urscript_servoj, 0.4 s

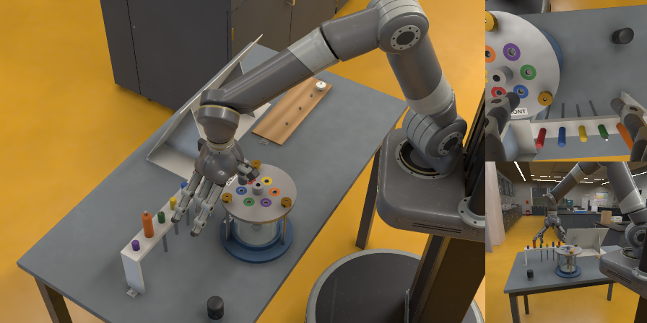R joints -37 21 -16 104 -11 65 -60, 534 215 240, 0 1 -100, 48 88 1, 131, tips 0 -79 176, 30 124 157, 0 76 178, -30 125 157. Torso joints 750. Base. Camera 291 1197 1431, 13 -67 -73, -98 -19 0
servoj([-0.6489, 0.3689, -0.2707, 1.8103, -0.1897, 1.1404, -1.0520])
rq_move(35)
set_thumb([0.000, -0.079, 0.176])
set_index([0.030, 0.124, 0.157])
set_middle([0.000, 0.076, 0.178])
set_ring([-0.030, 0.125, 0.157])
set_torso([0.750])
set_base([0.000, 0.000, 0.0000])

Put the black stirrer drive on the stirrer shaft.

servoj([-0.8101, 0.4874, -0.2439, 1.6817, -0.1598, 1.1300, -0.8633])
rq_move(83)
set_thumb([0.000, -0.068, 0.176])
set_index([0.030, 0.125, 0.157])
set_middle([0.000, 0.056, 0.178])
set_base([0.000, 0.000, -0.0003])
